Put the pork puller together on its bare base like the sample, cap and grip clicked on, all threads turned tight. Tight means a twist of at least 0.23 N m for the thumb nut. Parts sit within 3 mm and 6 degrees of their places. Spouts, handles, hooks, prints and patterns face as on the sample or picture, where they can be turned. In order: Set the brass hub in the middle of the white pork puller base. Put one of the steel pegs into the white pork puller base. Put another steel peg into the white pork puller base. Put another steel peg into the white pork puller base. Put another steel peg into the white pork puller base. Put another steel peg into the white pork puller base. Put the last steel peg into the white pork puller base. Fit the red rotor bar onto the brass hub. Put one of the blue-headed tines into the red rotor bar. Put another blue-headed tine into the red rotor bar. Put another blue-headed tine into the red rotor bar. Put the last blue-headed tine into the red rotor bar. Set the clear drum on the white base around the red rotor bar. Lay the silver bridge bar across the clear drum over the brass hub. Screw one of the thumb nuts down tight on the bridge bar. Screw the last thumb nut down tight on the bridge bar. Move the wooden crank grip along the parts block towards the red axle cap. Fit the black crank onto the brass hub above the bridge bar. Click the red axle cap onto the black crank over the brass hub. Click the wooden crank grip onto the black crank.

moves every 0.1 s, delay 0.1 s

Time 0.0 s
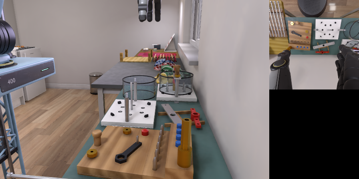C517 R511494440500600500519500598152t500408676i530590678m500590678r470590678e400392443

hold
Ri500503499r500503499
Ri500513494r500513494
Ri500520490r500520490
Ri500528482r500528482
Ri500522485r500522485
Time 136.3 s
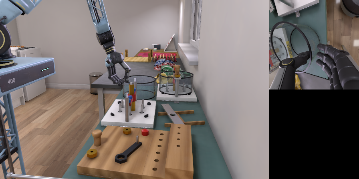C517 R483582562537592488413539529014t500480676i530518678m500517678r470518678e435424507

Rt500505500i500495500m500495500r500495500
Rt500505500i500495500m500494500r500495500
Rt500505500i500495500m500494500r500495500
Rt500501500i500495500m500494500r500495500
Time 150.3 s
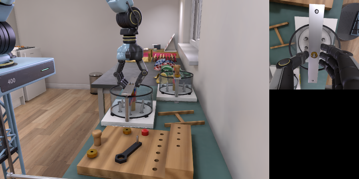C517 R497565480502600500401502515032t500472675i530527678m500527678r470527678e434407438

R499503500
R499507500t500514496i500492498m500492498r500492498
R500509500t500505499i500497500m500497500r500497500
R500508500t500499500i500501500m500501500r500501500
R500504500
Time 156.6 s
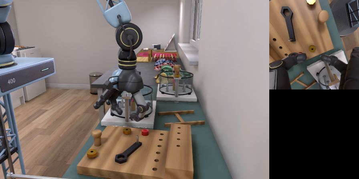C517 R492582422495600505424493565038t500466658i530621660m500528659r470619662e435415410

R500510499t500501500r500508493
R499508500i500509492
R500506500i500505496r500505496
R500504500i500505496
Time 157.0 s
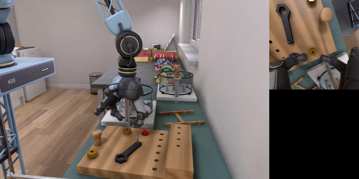C517 R492586422495600504424493565039t500468658i530622660m500530660r470625657e438417410

R500502500i500502498
hold
Ri500501499
hold
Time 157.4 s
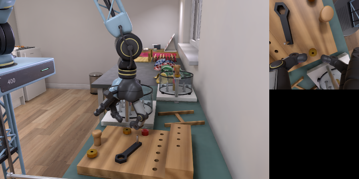C517 R492587422495600504424494565039t500468658i530623659m500530660r470625657e438418410

Ri500503497
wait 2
R500504500
R500510500t500502500i500502498m500499500
R501515499t500505500m500495500
R501516500t500505500i500503497
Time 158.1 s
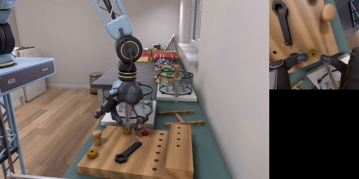C517 R492591421495600504424493565037t500469658i530621660m500529660r470625657e441420409

R500513501t500504500
R499510501t500503500m500495500
R500505499t500498500
Rm500499500
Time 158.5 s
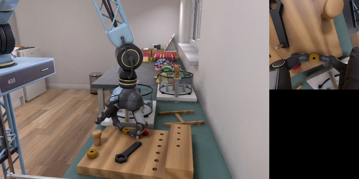C517 R492595422495600504424494565028t500473658i530621660m500524660r470625657e445423409

R500500500t500501499i500502498m500496498r500498502
Rt500506498i500499501m500491496r500494505
Rt500509496i500495504m500487494r500493506
Ri500492506r500493506
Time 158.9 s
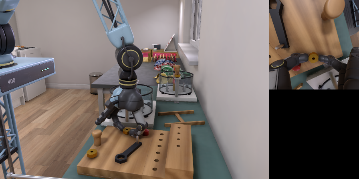C517 R492596422495600504424494565025t500473657i530619662m500521659r470620661e445423409

Rt500509497i500491506m500487495r500492506
Ri500492506r500492506
R500499500t500509497i500492505r500492506
R500493500500499500500i500492505r500492505
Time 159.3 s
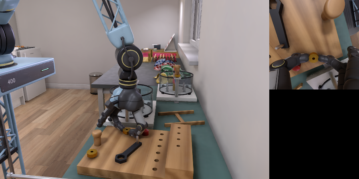C517 R492595422495600504424494565024t500474657i530610669m500521659r470612667e445423409

R500484500i500496502r500493505
R500470502499498500500i500495502r500496502e480481507
R500458506500496500500i500495502r500497502e472474510
R502448516500493500500i500494503r500501499e467471513
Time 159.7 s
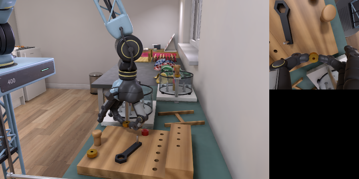C517 R493583423496600504422494562024t500474657i530602673m500521659r470604673e436415412

R502445526500491501500i500494503e466472517
R503449537500489501500
R505456548500488500500
R505465555500487500500
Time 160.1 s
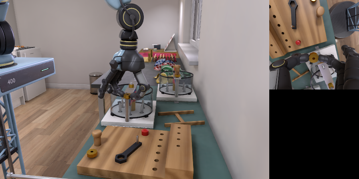C517 R494561438495600502413495549024t500474657i530596676m500521659r470603674e423404421

R505472559501487501500
R506480562501486501500
R506487564501486501500
R506494566500486500500
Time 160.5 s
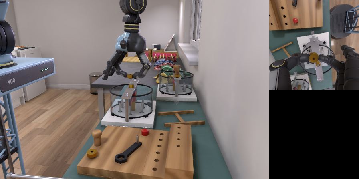C517 R496551465494600502405494530024t500474657i530596676m500521659r470603674e424403430

R506498566500486500500
R506502561501487500500
R505507556501489500500
R504509547501490500500
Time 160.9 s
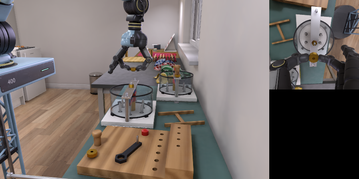C517 R499552492493600500401493511024t500474657i530596676m500521659r470603674e434407439

R503510539501492500500
R502511530501493500500
R502512524501494499500
R502513519501496499500
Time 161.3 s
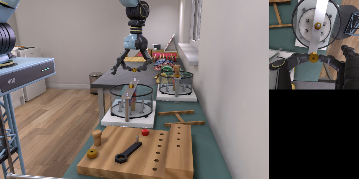C517 R500557507493600500400493499024t500474657i530596676m500521659r470603674e442413445

R501515515
R501515508500499500500e509507509
R500512503
R500506501
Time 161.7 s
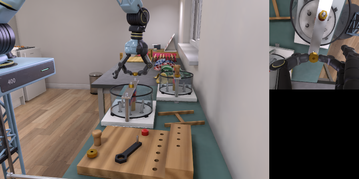C517 R501564511493600500400493497024t500474657i530596676m500521659r470603674e447416449

hold
hold
hold
hold
R499502499502500499500
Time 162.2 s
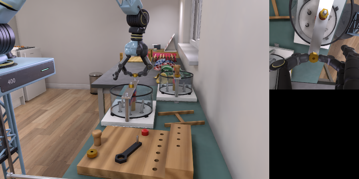C517 R501564511494600500400494497024t500474657i530596676m500521659r470603674e447417449

R499505499504500499500
R500506499
R501507500
R500507501
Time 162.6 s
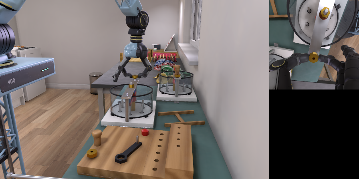C517 R501567511494600503400495497024t500474657i530596676m500521659r470603674e448417447

R500506500
hold
R500502500
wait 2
R499501500500513500500t500510496i500499500m500484493
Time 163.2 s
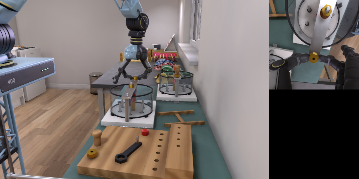C517 R501568511495600503400495497024t500474657i530596676m500521659r470603674e449418447

R499501500500527500500t500511495m500483492
R499502501500538500500m500482492
R499502501500546501500
R499501501500549501500
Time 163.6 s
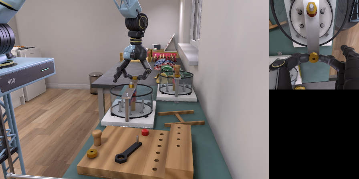C517 R501568511497600505408495540023t500474657i530595676m500521659r470603674e445415453

R499501501500550500500
R499501501500550500500
R500502501500548500500
R500502501500548500500
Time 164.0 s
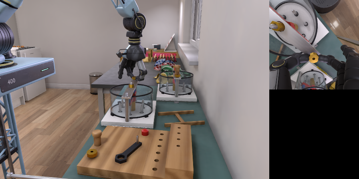C517 R501568511501600507460494591023t500474657i530595676m500521659r470603674e439411462

R500501501500548500500e486495530
R500502501500548501500
R500502501500548501500
R500502500499548500500
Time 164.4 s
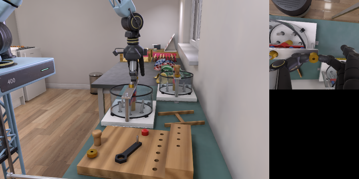C517 R501568511505600505531493595023t500474657i530595676m500521659r470603674e433409474

R500502500499547500500
R500502500500547500500
R500502500500548500500
R500502500499548500500
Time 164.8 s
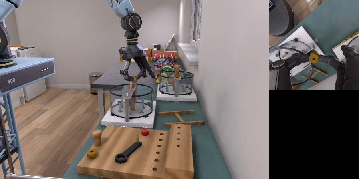C517 R501568511507600501585494552023t500474657i530595676m500521659r470603674e428409485

R501502500499548501500t500508497m500487495r500504498
R501502499500549501500t500502499m500496499r500501499
R500502499500550500500t500499500m500500501r500499500
R500503499499550500500m500501500r500499501e490509531
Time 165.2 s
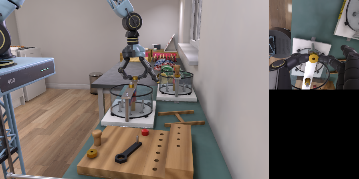C517 R502568511505600497598495481025t500473657i530595676m500521659r470604673e424412496

R500503499499550500500
R500502499500544500500t500499500m500501500
R500501499500535500500t500497500i500504498m500504500r500502499
R500501499500513500500t500493501i500513493m500508501r500509494
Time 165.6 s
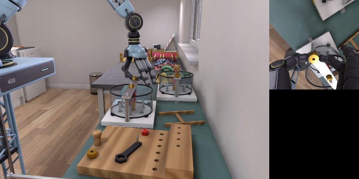C517 R502568511502600495564495423028t500472656i530595676m500523659r470604673e421415506

R500501500500488500500t500493502i500520489r500510493
R500500500500468500500t500496502i500520488m500504501r500515489
R500499500500456499500t500499501i500517488r500511491
R500499501500452499500i500511492r500508494
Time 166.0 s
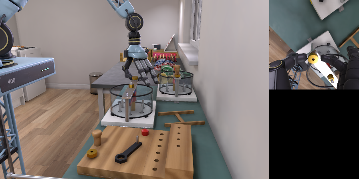C517 R502569511503600495581495441040t500466657i530615665m500530660r470614666e423413500

R500499501500452500500i500507494r500505496
R499499500501453500500r500505496
R499499500501453500500t500501500i500502498r500505496
R499499500501453500500r500505495
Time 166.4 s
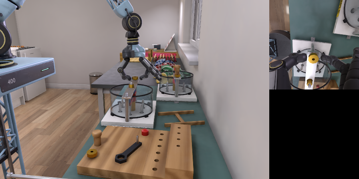C517 R501569511506600499599494510040t500467658i530624658m500530660r470620661e427410489

R500499501501453500500e509497475
R500499500501453500500r500504496
R499500500501454500500
R499500499501454500500
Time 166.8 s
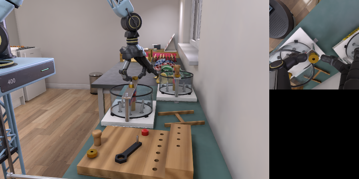C517 R501568512506600504567493574039t500467658i530624657m500530660r470620661e431409477

R499500499500453500500
R500500500500453500500
R500500500501453501500r500505496
R500499499501452501500
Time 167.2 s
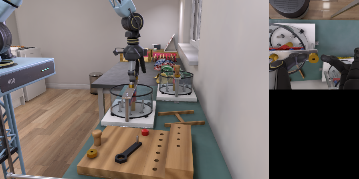C517 R501568512502600506502494600039t500467658i530624657m500530660r470621660e438411466

R499499499500452500500
R499501500500452500500r500501499e514507482
R500501500500451501500t500501500
R501500499500450501500t500504500m500496500
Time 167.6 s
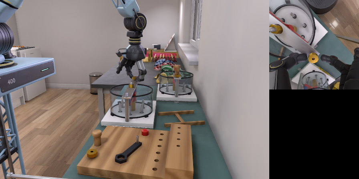C517 R500568511497600506434494575039t500467658i530624657m500530660r470625657e444414457

R500500498500450500500t500508500m500493500
R500500499500454500500t500511500m500490500
R500500500500463500500t500500499m500498499
Rt500502498i500496503m500495497r500497503
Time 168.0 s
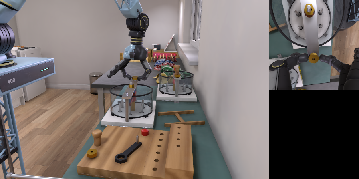C517 R501568511493600501401493512027t500473658i530624657m500524661r470625657e449418449

R499500501500508500500t500505496i500493506m500488493r500493506
R499500501500530500500t500510495i500492506m500484491r500493506
R500500501500544500500i500492506m500485492r500492506e488491518
R500499501500551500500t500512496i500492506m500483493r500492506
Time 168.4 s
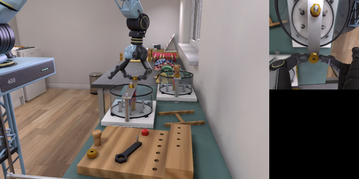C517 R500569511494600503406493532025t500473657i530618662m500522658r470619662e447416453

R500499501500552501500i500492505r500492506
R500500501500551501500i500492505r500492505
R500500501500550500500i500492505m500483492r500492505
R500500501500550500500i500492505r500492505
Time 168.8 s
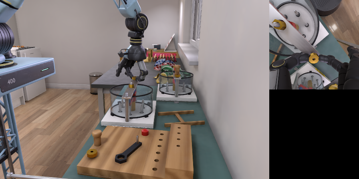C517 R501568511497600507456493590025t500474657i530608669m500522659r470609669e441412461

R501500501500549500500t500511495i500492504r500492505
R501500501500549500500i500492504r500492504
R501500500500548500500i500493504r500495502
R501500500500547501500
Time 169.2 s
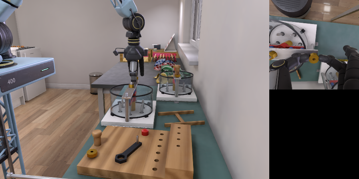C517 R501568511503600507529492595025t500474657i530599674m500522659r470600674e435410471

R501500500500547501500i500496502r500496502e486498529
R501501499499547500500
R501500499499547500500
R501500498500547500500
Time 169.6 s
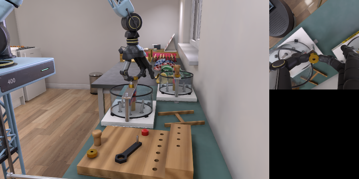C517 R501568512506600504585493552025t500474657i530594676m500522659r470596676e429409483

R501501498500547500500
R500501498500547500500
R500501498499547500500
R500501497499547500500
